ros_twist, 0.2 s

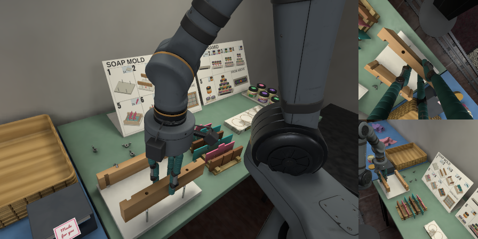R 382 15 121, 0 0 -100, -99 16 0, 33. Base. Camera 163 255 539, 52 -64 -57, -74 -67 8

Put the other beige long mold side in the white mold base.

twist: {linear: {x: 0.000, y: 0.000, z: -0.021}, angular: {x: 0.00, y: 0.00, z: 0.00}}
gripper: {position: 0.000}
cmd_vel: {linear: {x: 0.000, y: 0.000}, angular: {z: 0.00}}
